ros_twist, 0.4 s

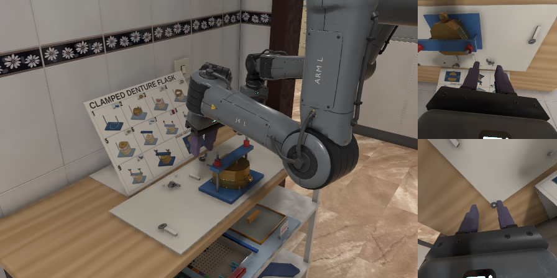R 508 -311 95, 8 0 -100, 50 87 4, 42. L 384 129 185, 27 -10 -96, 19 98 -4, 36. Base. Camera -168 791 633, 56 -70 -44, -78 -62 -1

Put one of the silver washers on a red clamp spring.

right_twist: {linear: {x: 0.111, y: -0.013, z: -0.055}, angular: {x: 0.00, y: 0.16, z: -0.01}}
right_gripper: {position: 0.042}
left_twist: {linear: {x: 0.048, y: 0.268, z: -0.057}, angular: {x: -0.13, y: 0.12, z: 1.05}}
left_gripper: {position: 0.036}
cmd_vel: {linear: {x: 0.000, y: 0.000}, angular: {z: 0.000}}
